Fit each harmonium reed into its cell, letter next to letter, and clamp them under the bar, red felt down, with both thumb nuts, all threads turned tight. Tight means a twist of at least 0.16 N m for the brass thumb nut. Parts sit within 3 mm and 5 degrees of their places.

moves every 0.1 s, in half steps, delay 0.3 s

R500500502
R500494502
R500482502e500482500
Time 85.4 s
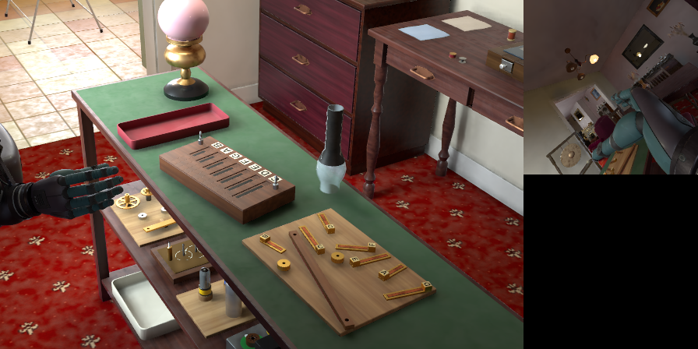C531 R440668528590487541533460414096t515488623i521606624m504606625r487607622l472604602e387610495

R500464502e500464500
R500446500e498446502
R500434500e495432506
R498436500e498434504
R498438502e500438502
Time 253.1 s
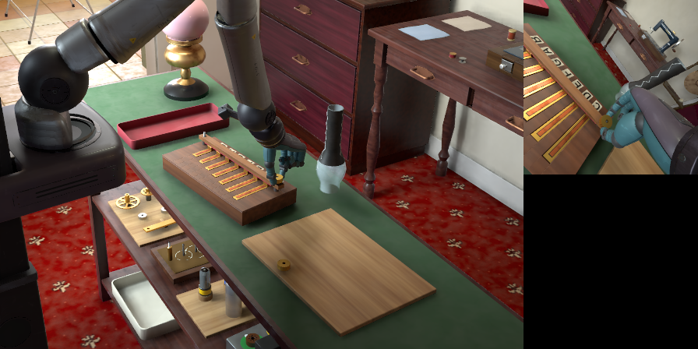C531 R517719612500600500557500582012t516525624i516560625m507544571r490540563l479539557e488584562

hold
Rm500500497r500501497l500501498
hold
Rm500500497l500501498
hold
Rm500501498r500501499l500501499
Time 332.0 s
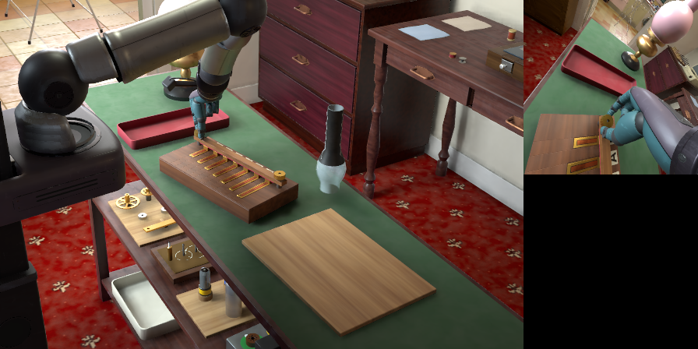C531 R468718666500600498468501595014t516526625i515565625m507545563r490542556l478542551e497613572

R490494497502362502500m499500506r500500503l501500502
R492498499500358502500t500501500m500500502r500500502l500500502e447550621
R494498499500356502500m500500502r500500502e432530636
R496500500500356502500m500500502r500500502l500500502
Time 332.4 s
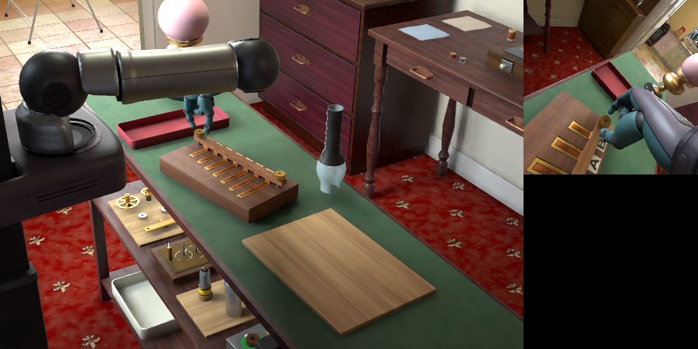C531 R468715665501600499414501551020t515523624i515570625m506545569r490540561l478540555e499639572

R498506498500358502500m500499503r500500502
R502514498500364500500m500500502r500500502l501500502
R504518498500382498500m500500501r500500502
R504512500498422498500r500500502e442506560
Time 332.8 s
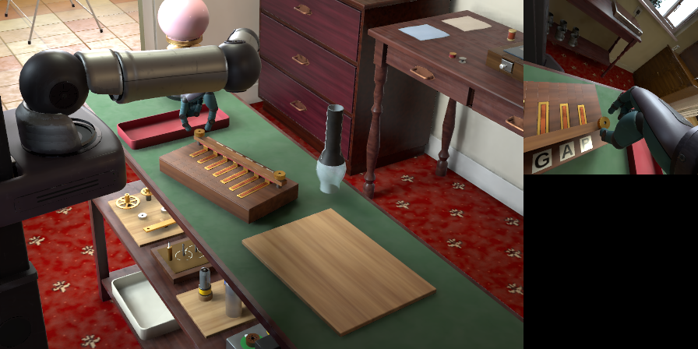C531 R467715665499600501404500470019t516523624i515571625m506544572r490540563l478540557e487642594

R504504498498460498500l500500501
hold
R500498498
hold
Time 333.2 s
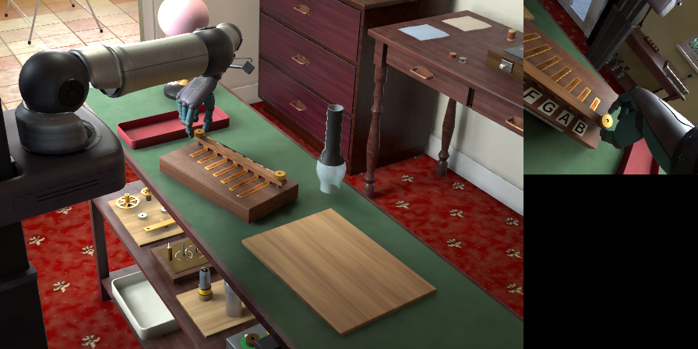C531 R467718665498600501437500422019t516523624i515571625m506544574r490540565l479539559e478642604

R498498498500500498500t499501500
Rt499504500i499497500
R498498496500500496500
Ri500496500
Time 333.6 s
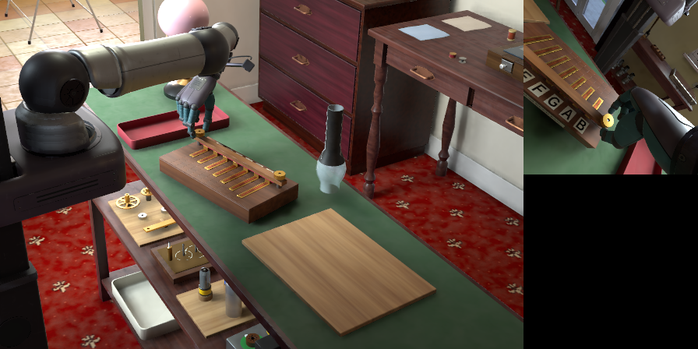C531 R468718665499600500442499419019t516523624i515571625m506544574r490540566l478539559e477643606

R498500496t500503500i500496500
R498500498502518498500t500503500i500496500
R498498498502544500500i500496500
R498496498502574500500t500498500i500496500
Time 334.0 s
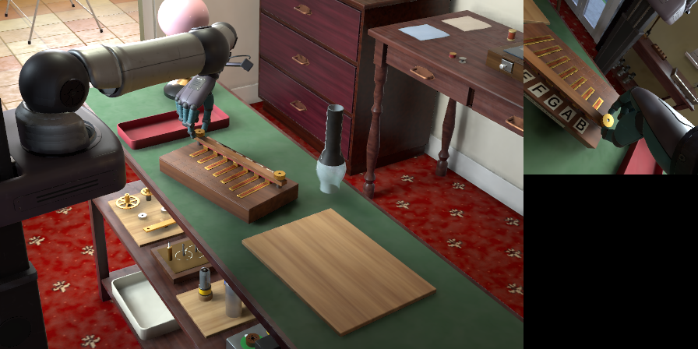C531 R468718665501600500442500419014t515527624i515568625m506544574r490540566l478539559e477643606

R498496496500596500500t501503499i501496499
R498496496500610500500t502509498i501492498m500500498r500500497l501500498e567508414
R498496498500618500500t503516496i502488496m500500497
R496494498502620500500r500500497l501500497
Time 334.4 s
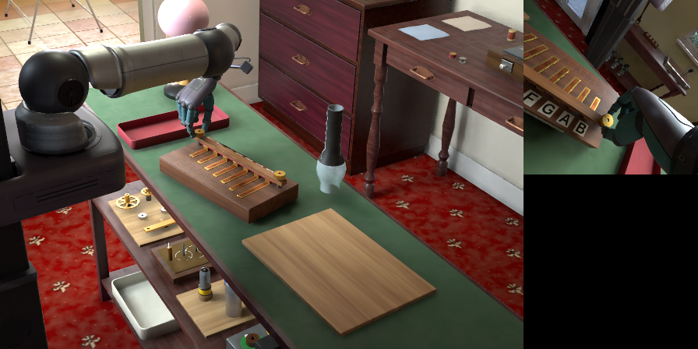C531 R467718665501600501422501438012t514527624i515565626m506544574r490540566l478539559e483643599

R494496495502620502500t504516496i502488496m500500497r500500497e564496386
R495496493502620502500m500500497r500500497l501500498
R497496494502620502500m500500497r500500497l500500498e545472398
R498496496502616500500m500500497r500500497l500500498
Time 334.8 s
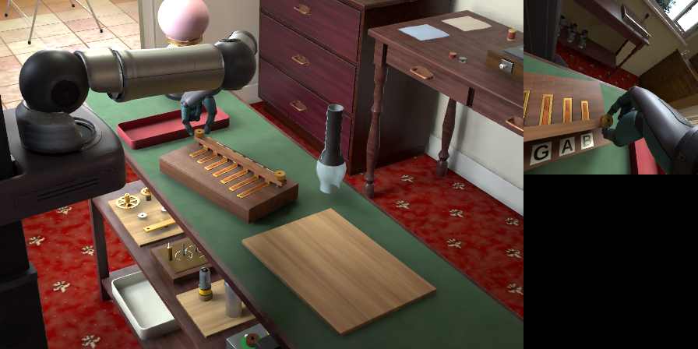C531 R468718666502600499400502492010t513528624i516563625m506544571r490540564l479539557e492643587

R498496496502608500500
R500496496502598500500m500500497r500501497l500501498e504400476
R502494496502588500500
R502498498502576500500t504515496i501489497m500500497l500501498
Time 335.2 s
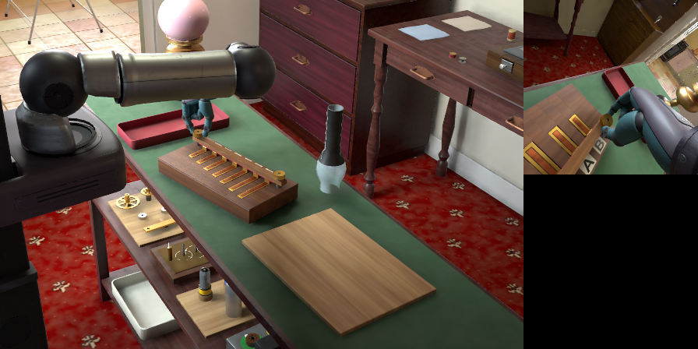C531 R467718665501600498418502557010t513529624i516563625m506544568r490540560l479540555e500638570

R500502500502566500500
R500500502502546500500t504514496m500501498r500501499l500501499
Rt503513496i501490497l500501499
Rt503515496i501490497
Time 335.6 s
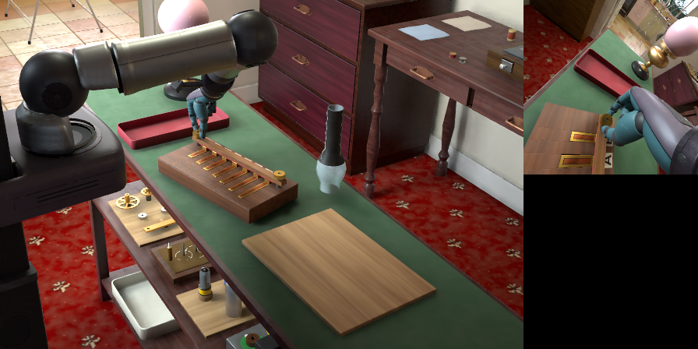C531 R468718665500600498459502591009t514529624i516563625m506544565r490541558l478541552e499619569

R500500500502502498500r499501499
hold
hold
hold
